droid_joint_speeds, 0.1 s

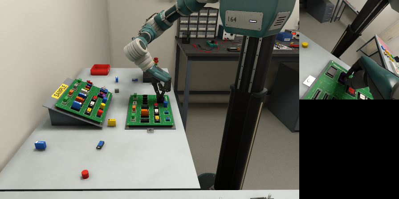R joints 3 60 -29 118 89 -92 -101, 259 -215 55, 0 1 -100, -75 66 1, 0, tips 15 37 125, 17 51 125, 6 43 74, -10 40 66, -21 39 60. Torso joints 826. Base. Camera 876 420 456, -59 -68 -44, -76 65 1

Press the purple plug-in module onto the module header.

[0.00, 0.00, 0.00, -0.02, 0.00, 0.00, -0.02, 1.00, 0.000, 0.000, 0.000, 0.000, 0.000, 0.000, 0.000, 0.000, 0.000, 0.000, 0.000, 0.000, 0.000, 0.000, 0.000, 0.000, 0.000, 0.000, 0.00]
